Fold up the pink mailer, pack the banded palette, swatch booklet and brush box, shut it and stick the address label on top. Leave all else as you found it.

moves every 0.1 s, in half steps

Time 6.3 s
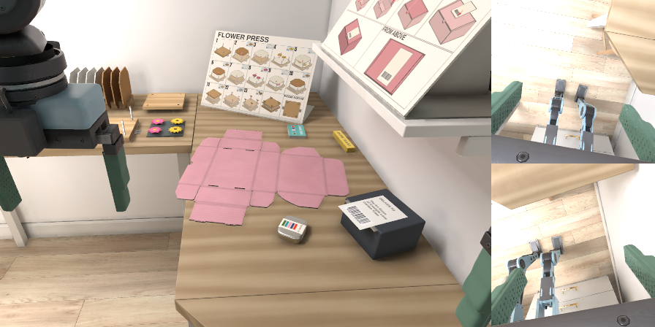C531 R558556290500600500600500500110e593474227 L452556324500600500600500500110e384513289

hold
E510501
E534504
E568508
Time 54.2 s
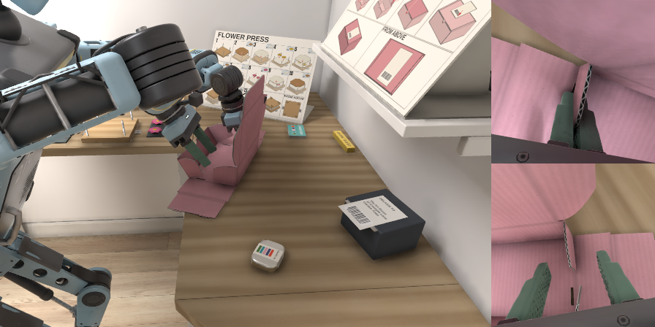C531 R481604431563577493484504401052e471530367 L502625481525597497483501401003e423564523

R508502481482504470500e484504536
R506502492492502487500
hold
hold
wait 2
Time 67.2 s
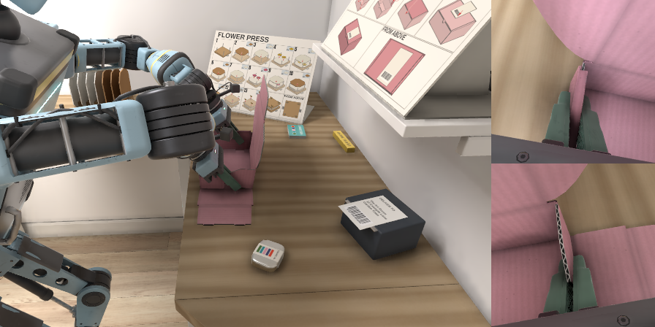C531 R498624428563577503505500400003e477547359 L499619479560580499499500400009e410565532

hold
R507524497500500497508 L501520506501500491508
L501532506500500483500
L499542504499500487508
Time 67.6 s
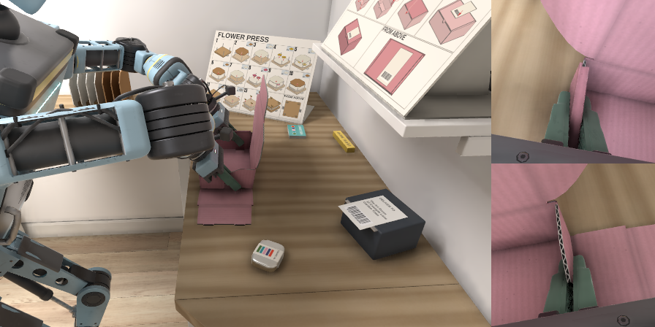C531 R498624428563577504505501400003e477547359 L499621479567574499499500400010e408567532

R507524497498498499510 L499544504
L501546506
R505516496 L501552506
R507474497 L501552506
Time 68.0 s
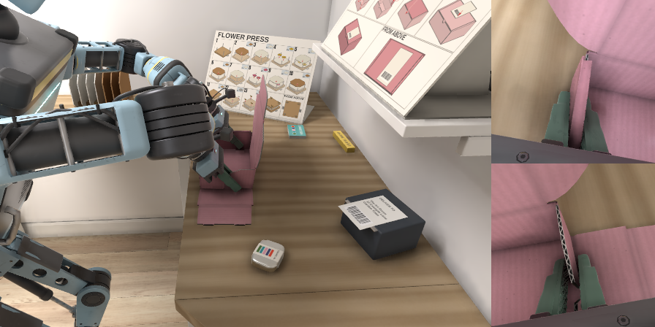C531 R498623428563578504506500400013e477547358 L499622479566575500499500400009e408568532

R506424495498500499500
R503394485499502504500e501432464
R497408466498502516500e501436444
R493452434498504533500e506462416
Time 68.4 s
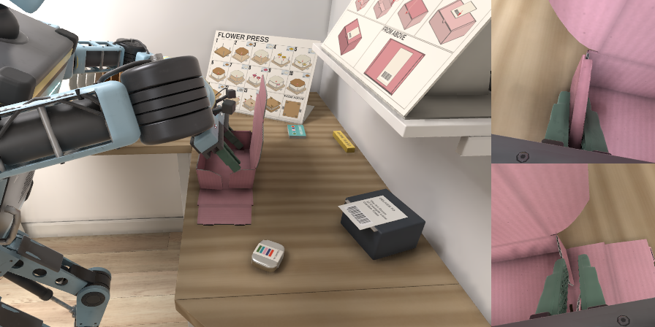C531 R497604422557582503505500400013e477536351 L499622479565576500499500400009e408568532

R489494409498506545500e511492395 Le496516499
R487514395497508549500e507512390
R488516396498506548500e500516390
R491538393499504536500e494526391
